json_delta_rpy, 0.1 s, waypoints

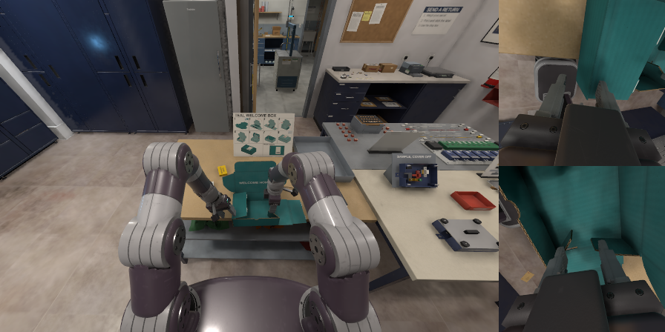R 481 -106 935, 0 0 -100, 100 -2 0, 51. L 433 105 937, 4 -35 -94, 0 -94 35, 49. Base. Camera 21 2 1647, 72 1 -69, 1 -100 0

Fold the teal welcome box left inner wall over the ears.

{"right": {"position": {"x": -1.1, "y": 0.1, "z": -7.6}, "rotation": {"roll": 0.2, "pitch": -0.3, "yaw": -0.1}, "grip": 0.55}, "left": {"position": {"x": -5.5, "y": -4.2, "z": -4.3}, "rotation": {"roll": 6.4, "pitch": 0.3, "yaw": -0.2}, "grip": 0.49}, "base": {"forward": 0.0, "left": -0.2, "turn_left": 0.0}}
